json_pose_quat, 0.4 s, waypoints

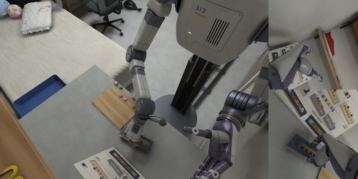R 516 -12 833, -1 -7 -100, 97 24 -3, 50, tips 15 12 124, 23 77 126, 7 77 125, -10 42 56, -22 42 51. L 526 192 1257, 79 -59 14, -61 -75 26, 96, tips 15 12 123, 21 -106 124, 4 -106 125, -13 -107 122, -28 -104 102. Base. Camera 652 135 1642, -37 -38 -85, -68 73 -3
{"right": {"position": [0.516, -0.012, 0.833], "rotation": [0.016, 0.618, 0.786, -0.030], "gripper": 0.050, "thumb": [0.015, 0.012, 0.124], "index": [0.023, 0.077, 0.126], "middle": [0.007, 0.077, 0.125], "ring": [-0.010, 0.042, 0.056], "little": [-0.022, 0.042, 0.051]}, "left": {"position": [0.526, 0.192, 1.257], "rotation": [0.332, 0.644, -0.121, 0.678], "gripper": 0.096, "thumb": [0.015, 0.012, 0.123], "index": [0.021, -0.106, 0.124], "middle": [0.004, -0.106, 0.125], "ring": [-0.013, -0.107, 0.122], "little": [-0.028, -0.104, 0.102]}, "base": [0.000, 0.000, 0.000]}

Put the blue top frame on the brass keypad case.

{"right": {"position": [0.516, -0.012, 0.829], "rotation": [0.018, 0.616, 0.787, -0.030], "gripper": 0.035, "thumb": [0.016, 0.025, 0.123], "index": [0.023, 0.071, 0.125], "middle": [0.006, 0.072, 0.124], "ring": [-0.011, 0.042, 0.057], "little": [-0.021, 0.041, 0.052]}, "left": {"position": [0.525, 0.191, 1.257]}}
